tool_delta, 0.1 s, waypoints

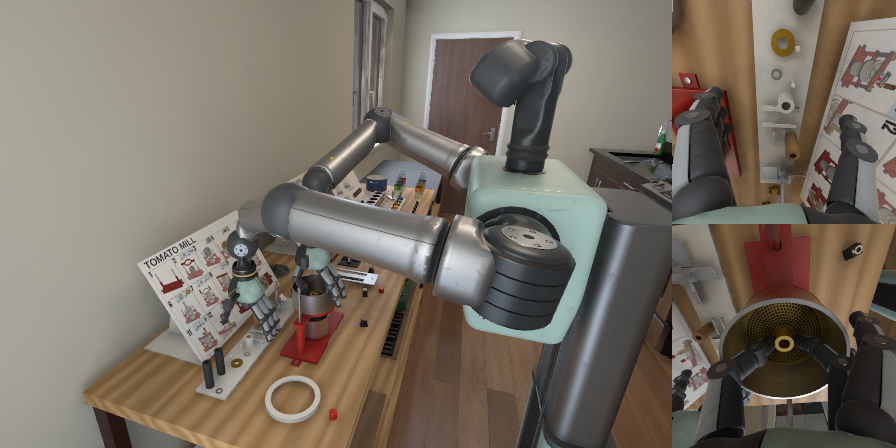R -58 539 870, 1 100 -1, 94 -2 -33, 19, tips 0 -19 144, 23 78 145, 0 18 146, -23 78 145. L -228 603 816, -1 100 -1, -94 -1 33, 126, tips 0 76 145, 23 -74 147, 0 -74 147, -23 -73 147. Base. Camera 676, 0 36 93, 100 -1 0

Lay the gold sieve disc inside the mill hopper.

R500500500499501500503t500499500i500501499m500501500r500500500 L500500499500500500499t500500500i500500500m500500500r500500500 B500500500
